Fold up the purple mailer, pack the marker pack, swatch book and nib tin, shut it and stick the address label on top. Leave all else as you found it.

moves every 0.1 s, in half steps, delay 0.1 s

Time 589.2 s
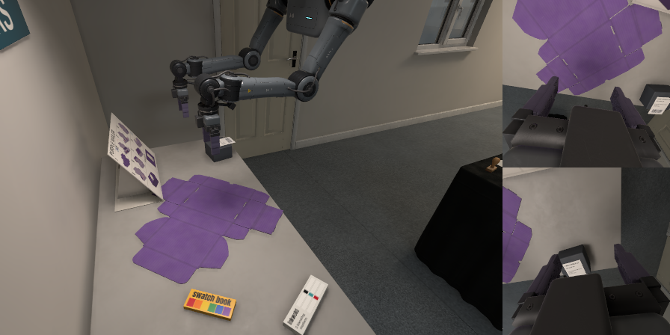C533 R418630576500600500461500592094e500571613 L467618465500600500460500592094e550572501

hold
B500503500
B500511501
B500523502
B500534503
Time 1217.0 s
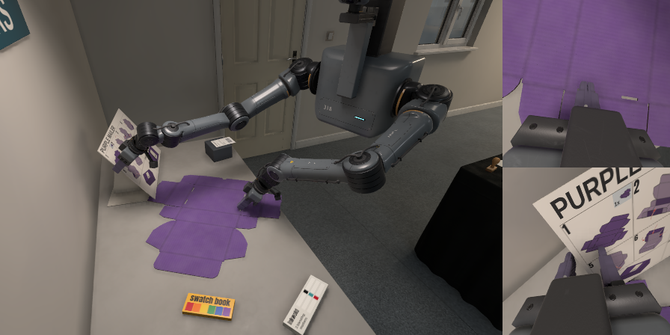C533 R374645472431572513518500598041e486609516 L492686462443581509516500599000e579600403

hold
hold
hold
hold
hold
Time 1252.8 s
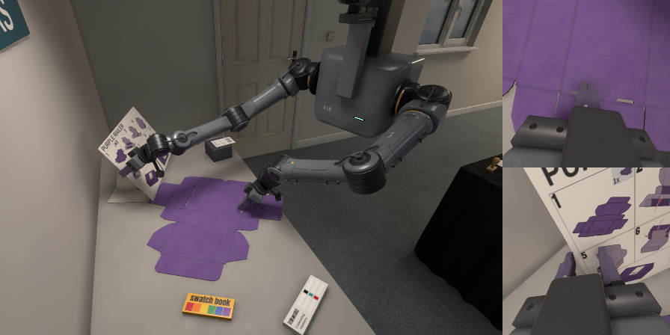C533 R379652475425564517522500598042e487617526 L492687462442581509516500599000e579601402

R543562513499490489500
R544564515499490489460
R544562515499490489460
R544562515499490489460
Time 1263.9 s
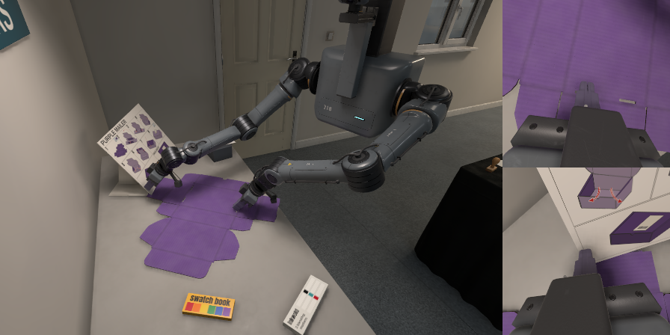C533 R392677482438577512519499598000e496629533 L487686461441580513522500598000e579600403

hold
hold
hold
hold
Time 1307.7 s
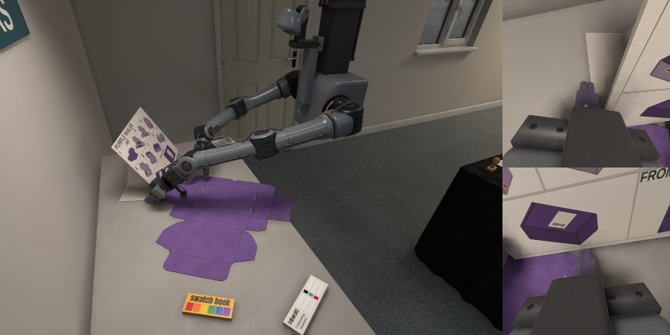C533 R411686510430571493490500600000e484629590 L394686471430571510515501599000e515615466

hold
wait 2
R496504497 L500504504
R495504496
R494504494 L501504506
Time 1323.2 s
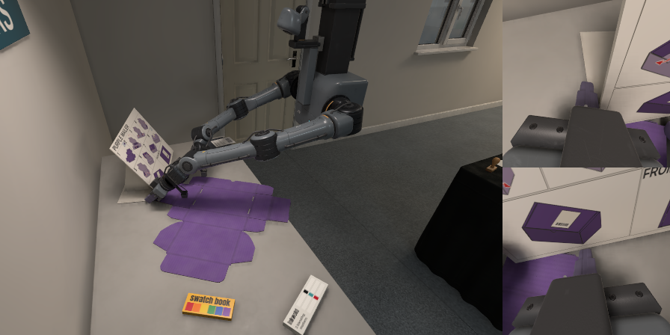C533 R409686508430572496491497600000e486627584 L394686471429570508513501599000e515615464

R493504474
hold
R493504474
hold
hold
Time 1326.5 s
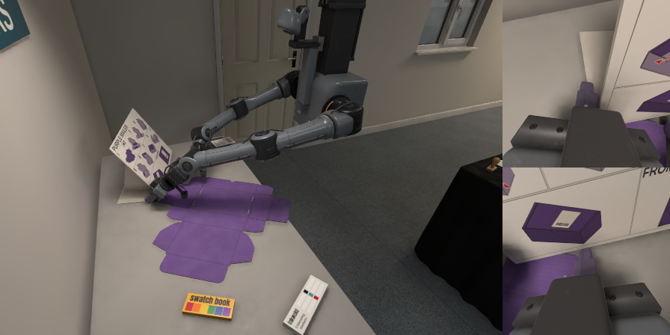C533 R409687507430572496491497600000e486626583 L394686471429570508513502599000e515615464

hold
hold
hold
hold
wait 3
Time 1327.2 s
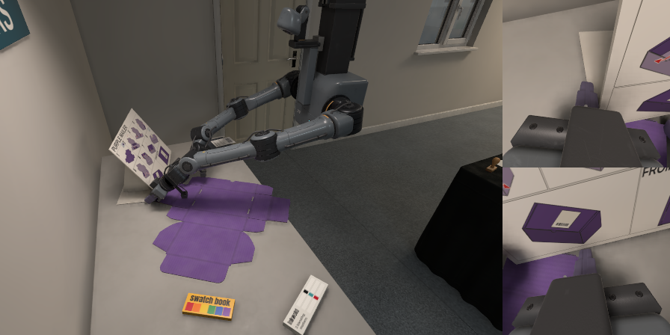C533 R408687507430572496491497600000e486626582 L394686471429570508513502599000e515615464

hold
hold
hold
hold
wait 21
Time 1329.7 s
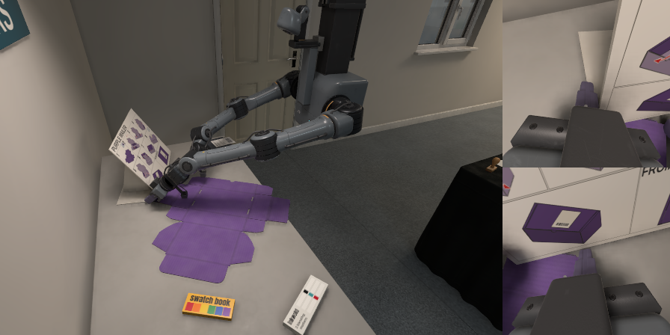C533 R408686507430572496491497600000e486626582 L394686471429570508513502599000e515615464

hold
hold
R499492476
hold
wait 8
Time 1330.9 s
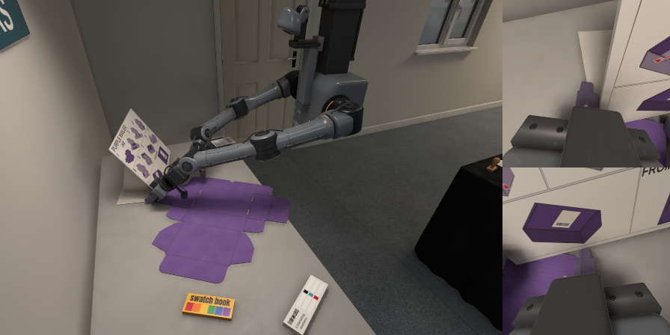C533 R408686507430572496491497600000e486626582 L394686471429570508513502599000e515615464

hold
hold
hold
hold
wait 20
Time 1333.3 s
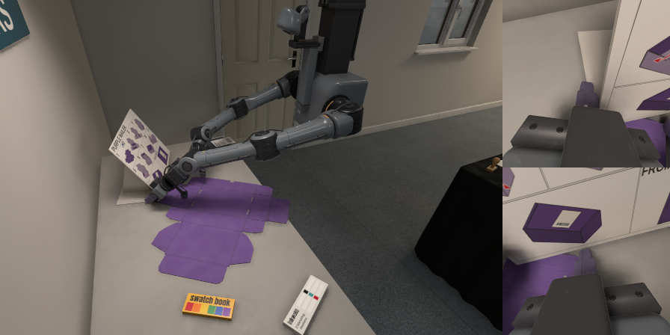C533 R408686507430572496492497600000e486626582 L394686471429570508513502599000e515615464

R500492482 L505504522
R500492487 L504504516
R502494487 L507504517
R507494487 L510502519
R512494489 L516502521
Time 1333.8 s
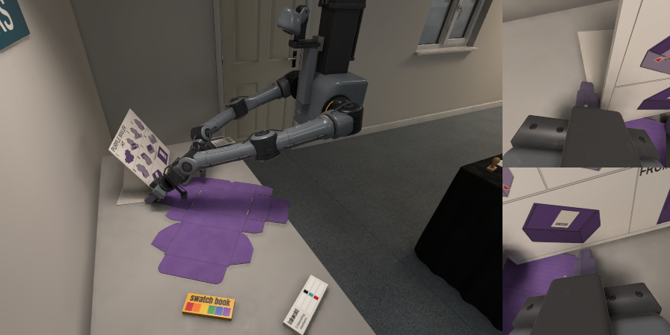C533 R408686507430571495491498600000e485626583 L394686470429570509514502599000e515615463

R515494490 L518502522
R514494493 L519502524
R514494493 L519502524e507488476
R514494493 L519502524
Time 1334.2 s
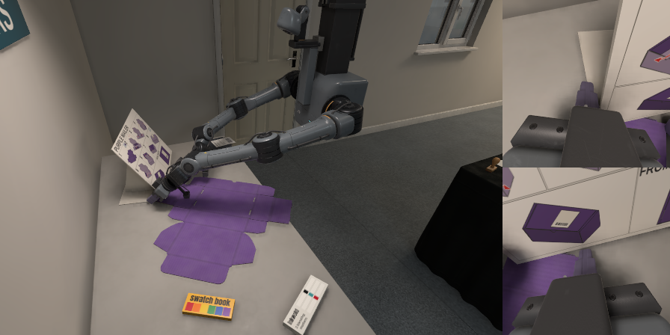C533 R411686508430571495491498600000e485628586 L397686471429570508514502599000e517614458

R514494493 L520502525
R514494493 L520502525
R514494493 L518502525
R513494491 L515502524
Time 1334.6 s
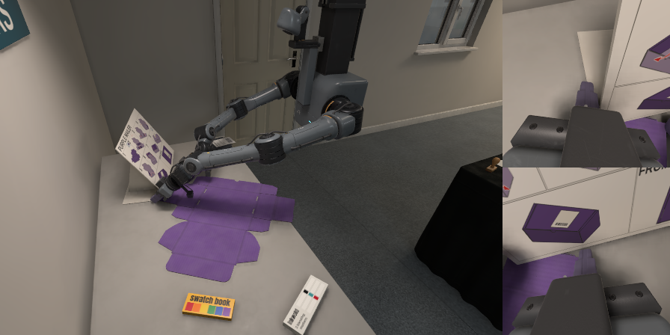C533 R414686509430571495491498600000e485629588 L400686472429570508513502599000e519612453

R511494492 L513502520
R506494494 L509500513
R500494500 L502496504504502498500
R495494503 L486494496504498503500
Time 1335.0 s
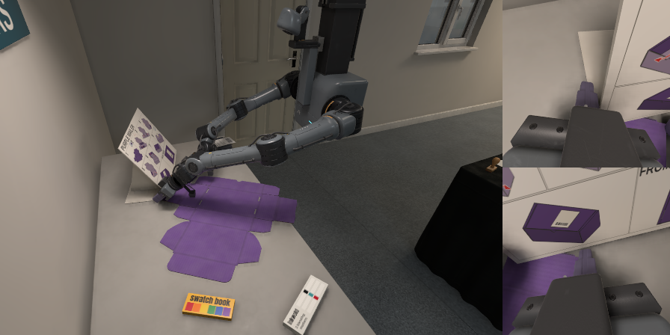C533 R416686509430571495490498600000e485630590 L402686473429570509514501599000e520612451

R491496505 L471494493504492507500
R489498506 L464494487502488508500
R489502508 L468498487502488508500
R494506506 L481506494
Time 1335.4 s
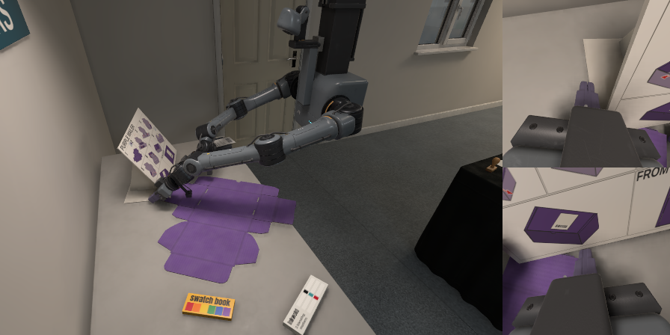C533 R415685510430571493490500599000e484630592 L397685471426567506509500600000e519614455

R499508498e497494499 L492510502499498503500
R500506496 L498506508
R499502494 L499504507
hold
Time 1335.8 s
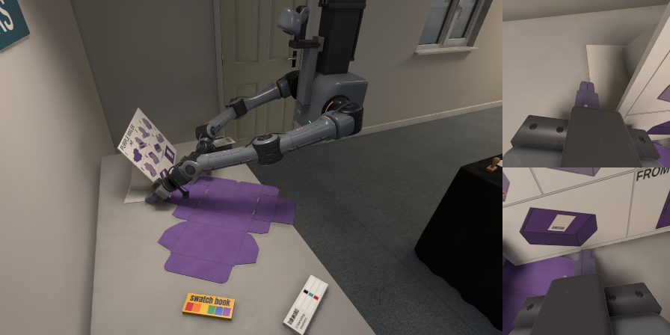C533 R414686511430571493490500599000e484629592 L394686471424565504506500600000e518616458

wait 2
L500504504
R498502496 L501504506
L502504508
R495502496
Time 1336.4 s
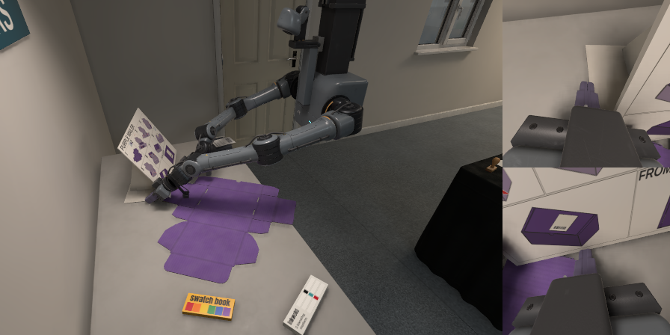C533 R414686510430571493490500599000e484629591 L394686471424565504505500600000e517616458

R494502494 L503504510
hold
R494502494 L504504512
R494502492
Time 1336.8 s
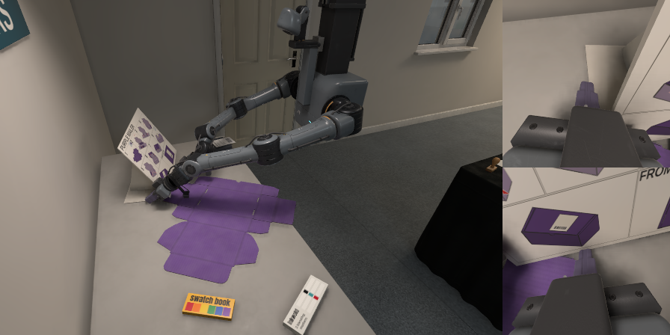C533 R414686510430571494490499599000e484629590 L394686471424565503505501600000e518616458

L507504512
R494502489
L506504515
R492502489 L506504515
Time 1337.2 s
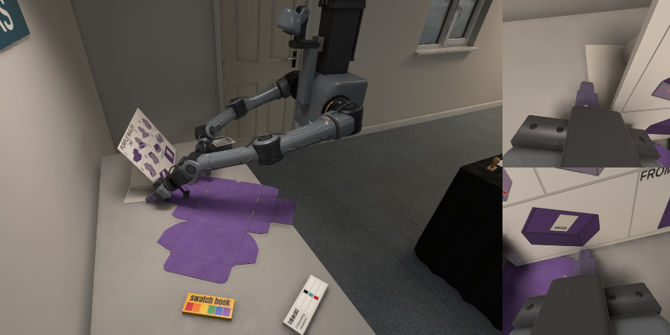C533 R414686510430571494490499600000e484629590 L394686471424565503504501600000e518616458

L507504517
R493502486 L507504517
L507504517
R493502486
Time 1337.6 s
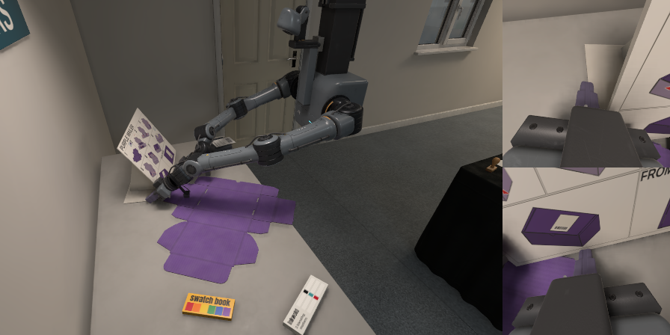C533 R414687510430571494490498600000e485629589 L395686471424565502504501600000e518616458

hold
R493502486
hold
hold
R493502486 L506504520
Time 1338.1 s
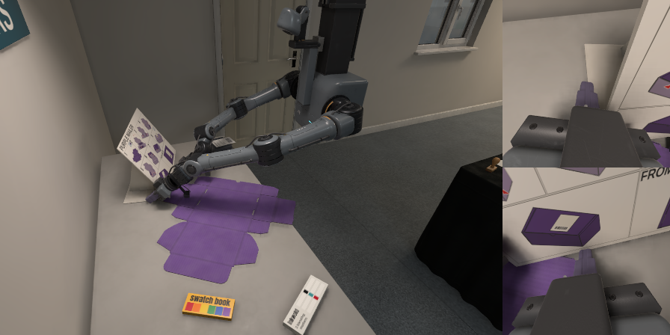C533 R413687509430572495490498600000e485629588 L395686471424564502504501600000e518616457

R492502484
R492502484
R491502482
R490502481 L507504521
L508504523
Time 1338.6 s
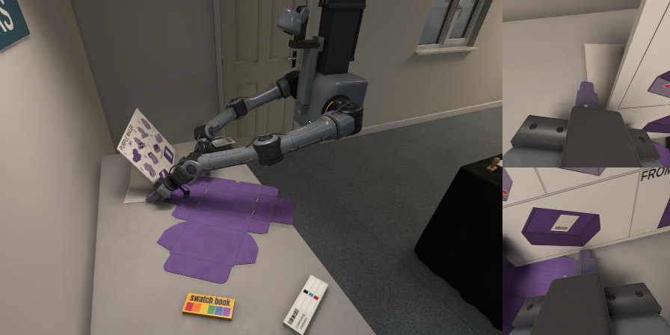C533 R413687509430572495490498600000e485628588 L395686471424564502503502600000e518616457

R490502481
R490502481
hold
hold
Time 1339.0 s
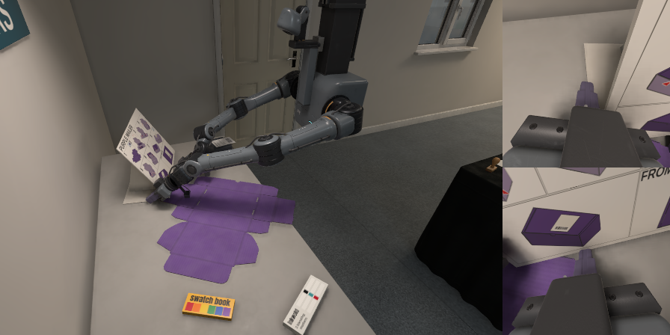C533 R413687509431572495490497600000e485628587 L395686471424564501503502600000e518616457

hold
R491502480
R491502480
R491502478
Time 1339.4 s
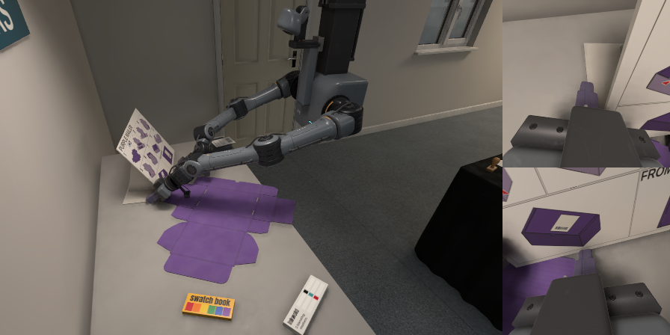C533 R413687509430572495491497600000e485628587 L395686471424564501503502600000e518616457

R491502478
R490502476
hold
hold
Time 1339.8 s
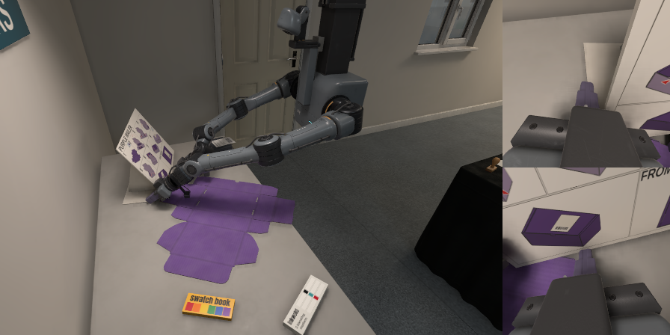C533 R412687508431572496491497600000e485628586 L395686471423564501503502600000e518616457

L506504528
R491502478
hold
hold
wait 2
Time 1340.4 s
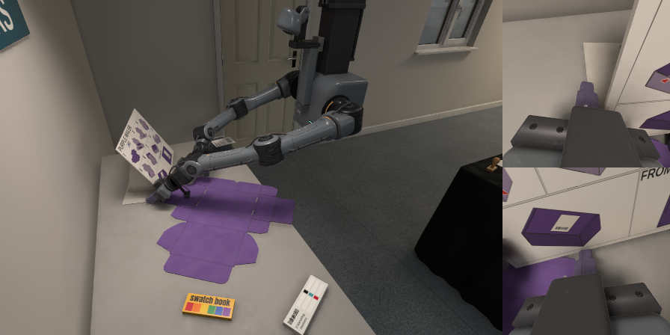C533 R412687508431572496491497600000e485628585 L395686470423564501503502600000e518616457

hold
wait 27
R493502479
R492502477
hold
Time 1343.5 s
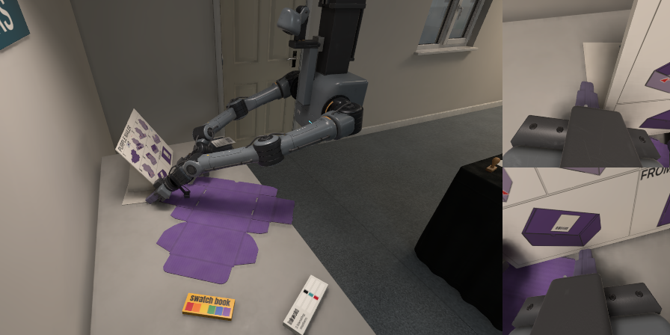C533 R412687508430572496491497600000e485628585 L395686470424564501503502600000e518616457

R491502475
R490502473
hold
R490502473
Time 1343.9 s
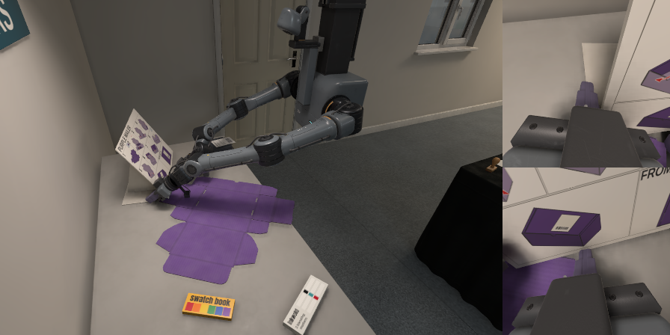C533 R412687508431572496491496600000e485627585 L395686471423564502504501600000e518616456

hold
hold
hold
hold
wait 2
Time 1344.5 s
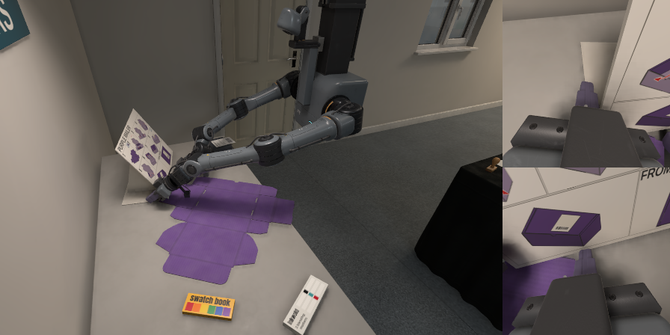C533 R412687508431572497491496600000e485627584 L395686471424565503504500600000e518616456

hold
hold
hold
hold
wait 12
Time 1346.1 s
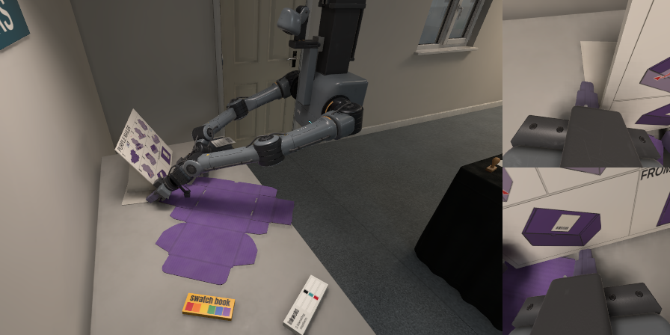C533 R411687508431572497491496600000e485627584 L395686471424565503504500600000e518615456

hold
hold
hold
hold
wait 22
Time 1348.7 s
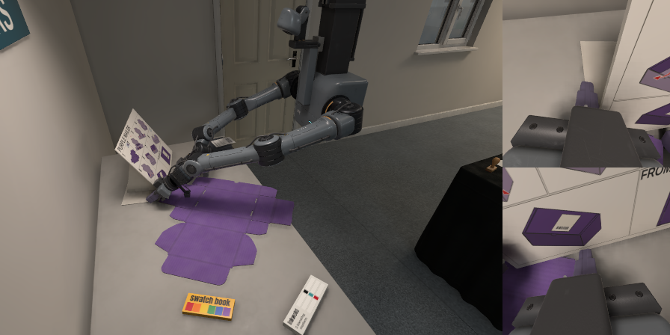C533 R411687508430572497491496600000e485627584 L395686471424565503504500600000e518615456

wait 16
R493502474
hold
R492502472
hold
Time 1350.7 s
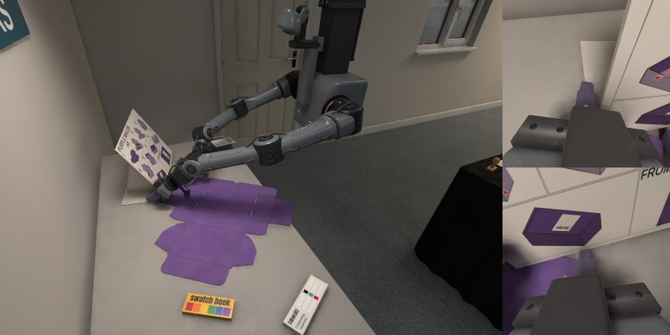C533 R411687507430572497491496600000e485627584 L395686471424565503504500600000e518615456

hold
hold
hold
hold
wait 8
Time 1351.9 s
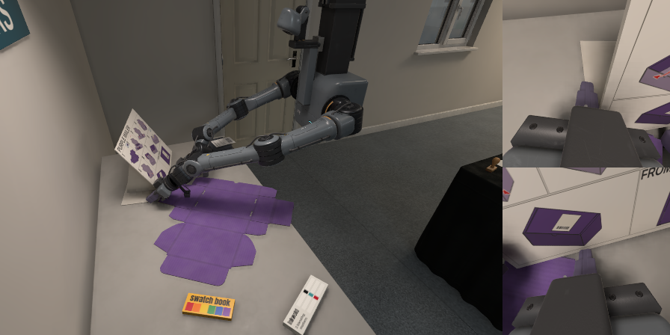C533 R411687507430572497491496600000e485627584 L395686471424565503504500600000e518615456

hold
hold
hold
hold
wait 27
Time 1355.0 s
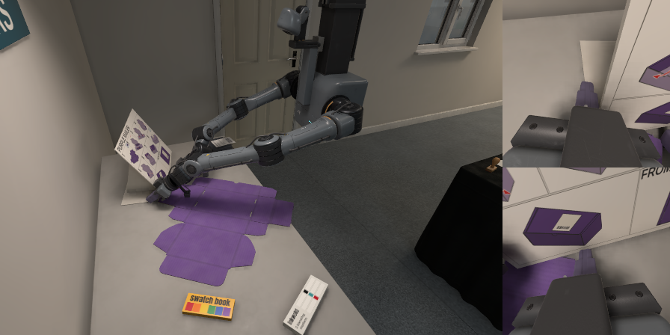C533 R411687507430572497491496600000e485627584 L395686471424565503504500600000e518615456

hold
hold
hold
hold
hold
hold
hold
hold
hold
hold
R496502475
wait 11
R497502472
R498502470
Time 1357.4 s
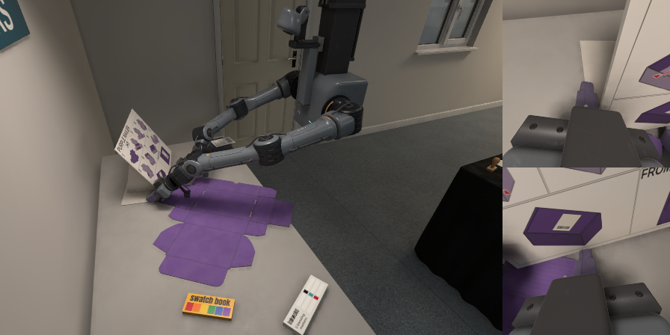C533 R411687507430572497491496600000e485627584 L395686471424565503504500600000e518615456

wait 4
R498502470
hold
hold
hold
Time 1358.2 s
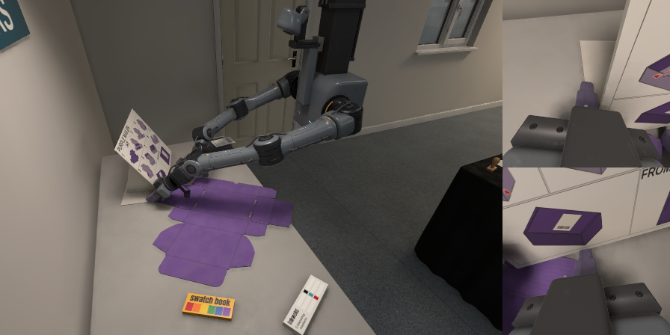C533 R411687507430572497491496600000e486627583 L395686471424565503504500600000e518615456

hold
hold
hold
hold
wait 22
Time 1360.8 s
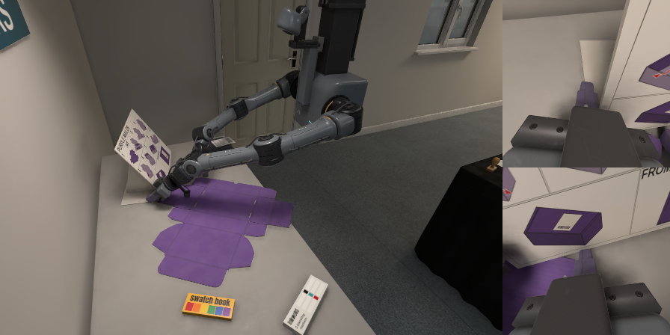C533 R411687507430571497491496600000e486627583 L395686471424565503504500600000e518615456

hold
hold
hold
hold
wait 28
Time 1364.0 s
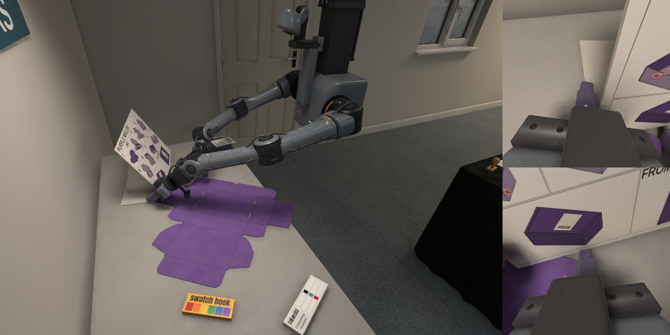C533 R411687507430571497491496600000e486627583 L395686471424565503504500600000e518615456

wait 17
R499502469
hold
hold
hold
hold
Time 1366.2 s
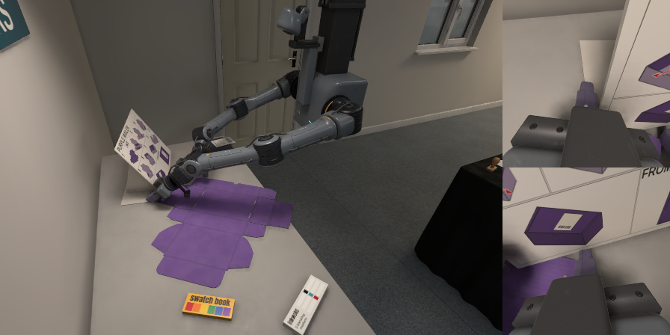C533 R411686507430571497492496600000e486627583 L395686471424565503504500600000e518615456

hold
hold
hold
hold
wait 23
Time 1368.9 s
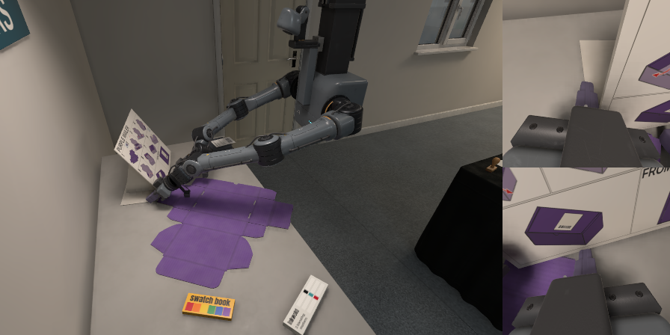C533 R411687507430571497492496600000e486627583 L395686471424565503504500600000e518615456

hold
hold
hold
hold
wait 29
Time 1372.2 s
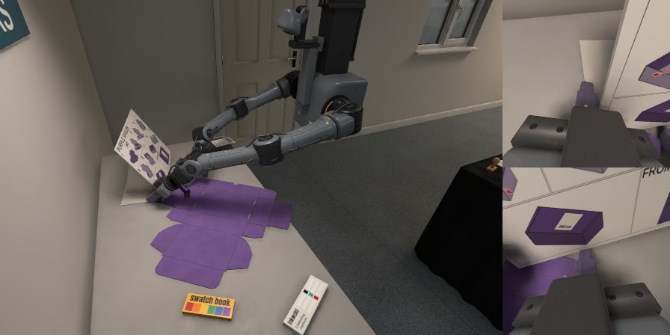C533 R411687507430571497492496600000e486627583 L395686471424565503504500600000e518615456

hold
hold
hold
hold
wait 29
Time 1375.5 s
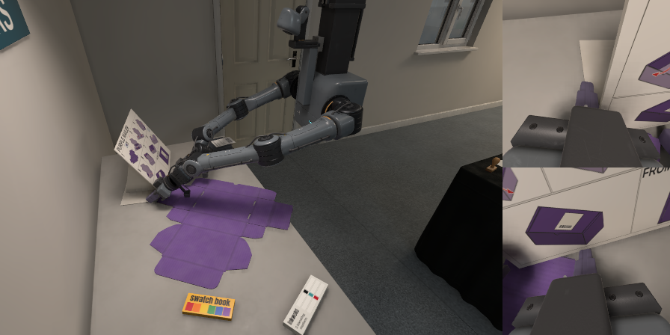C533 R411687507430571497491496600000e486627583 L395686471424565503504500600000e518615456

hold
hold
hold
hold
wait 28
